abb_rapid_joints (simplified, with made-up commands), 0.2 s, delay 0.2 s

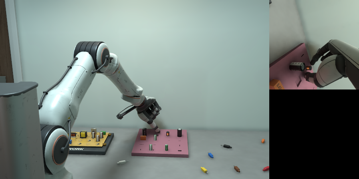R joints 12 52 74 -70 10 21, 877 -237 43, 18 -58 -80, 96 26 3, 14, tips 30 40 177, 30 92 178, 8 57 91, -14 53 83, -30 54 77. Torso joints 488. Base. Camera -658 -344 593, 96 14 -23, 13 -99 -3
MoveAbsJ [12.3,51.5,73.7,-70.5,10.2,21.3], v10, fine, tool0;
g_MoveTo 13.5;
Set_thumb [30.0,39.8,177.2];
Set_index [29.8,91.7,177.8];
Set_middle [7.5,57.5,91.0];
Set_ring [-13.7,53.5,83.4];
Set_little [-30.2,53.5,77.3];
Set_torso [487.5];
Set_base [0.0,0.0,0.0];

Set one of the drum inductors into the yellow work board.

g_MoveTo 8.2;
Set_thumb [28.0,43.7,177.2];
Set_index [30.8,88.7,177.8];
Set_middle [7.6,57.5,91.0];
Set_ring [-14.2,53.6,83.5];
Set_little [-29.2,53.2,77.6];
Set_base [0.0,0.1,0.0];
